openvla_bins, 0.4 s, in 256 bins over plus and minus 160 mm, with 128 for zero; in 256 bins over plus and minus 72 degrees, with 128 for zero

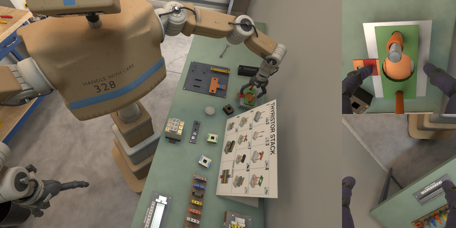R -343 269 573, 0 52 86, 82 -49 29, 126, tips 0 -74 146, 0 74 147. L 473 -115 1066, 0 51 86, 96 24 -14, 76, tips 0 45 146, 0 -48 147. Base. Camera 918, -1 -52 -86

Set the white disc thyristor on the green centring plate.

128 128 128 128 128 128 255 128 128 128 128 128 128 127 108 95 128 128 128 154 128 129 128 128 130 128 128 128 128
